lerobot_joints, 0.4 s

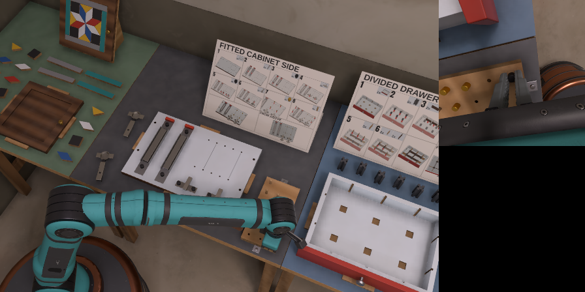R joints 75 17 88 0 75 -153, 260 -731 32, 0 0 -100, -98 20 0, 12. Camera -249 -678 1425, 51 11 -85, 21 -98 -1
{"j1.pos": 74.7, "j2.pos": 16.5, "j3.pos": 88.5, "j4.pos": 0.1, "j5.pos": 74.7, "j6.pos": -153.0, "grip.pos": 11}

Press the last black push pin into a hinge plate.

{"j1.pos": 74.6, "j2.pos": 16.0, "j3.pos": 87.0, "j4.pos": 0.1, "j5.pos": 76.8, "j6.pos": -152.8, "grip.pos": 0}
